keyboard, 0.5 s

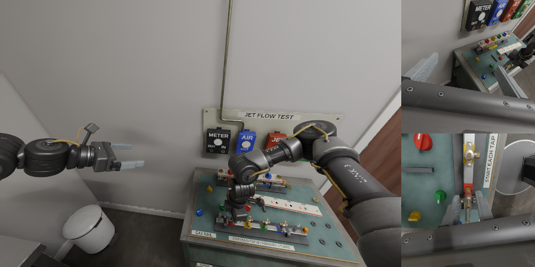R 141 622 289, 0 100 0, 12 0 -99, 29. L -245 333 367, 65 49 58, 67 -1 -74, 110. Base. Camera 720, 0 55 84, 100 0 0

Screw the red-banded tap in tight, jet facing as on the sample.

R> d1 q6 z12
